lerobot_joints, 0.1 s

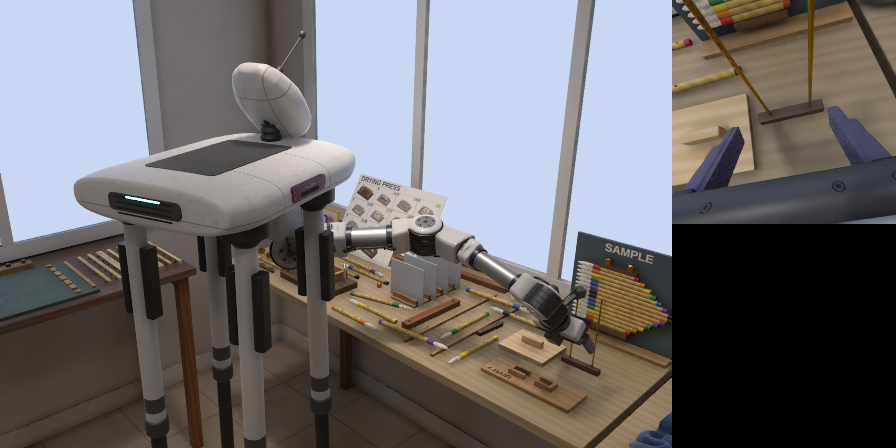R joints 60 97 106 60 120 87 -102, 400 -716 874, 65 -26 -71, -36 -93 1, 86. Torso joints 574. Base. Camera -1072 -856 1665, 83 45 -33, 48 -88 -1
{"j1.pos": 60.0, "j2.pos": 97.2, "j3.pos": 106.4, "j4.pos": 60.1, "j5.pos": 119.6, "j6.pos": 86.8, "j7.pos": -102.3, "grip.pos": 78, "t1.pos": 573.8, "forward.pos": 0.0, "left.pos": 0.0, "turn_left.pos": 0.0}

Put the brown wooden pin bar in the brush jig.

{"j1.pos": 61.0, "j2.pos": 95.9, "j3.pos": 107.2, "j4.pos": 58.2, "j5.pos": 120.5, "j6.pos": 86.3, "j7.pos": -103.1, "grip.pos": 78, "t1.pos": 573.8, "forward.pos": 0.0, "left.pos": 0.1, "turn_left.pos": 0.0}
